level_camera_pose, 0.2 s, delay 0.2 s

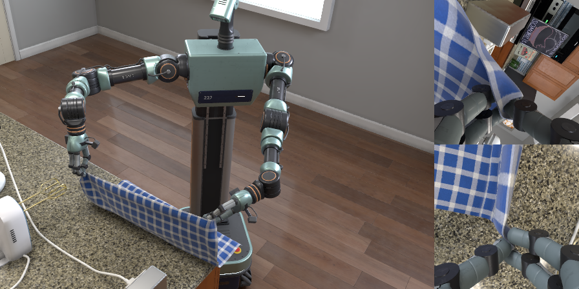R -416 978 1228, 5 98 -17, -31 -14 -94, 0, tips 0 -4 144, 12 9 145, -12 4 148. L 31 963 1006, -82 19 -54, 11 -88 -47, 0, tips 0 4 145, 12 -5 148, -12 -4 147. Camera 2061, 3 56 83, 100 -6 0
R396744557505598483469486406000t500500500i500500500m500500500 L508741501418519446511412453000t500500500i500500500m500500500

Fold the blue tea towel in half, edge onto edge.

R402745565519598498465505407000t500509496i500496499m500489495 L510742505415521452502410456000t500487493i500513494m500511495
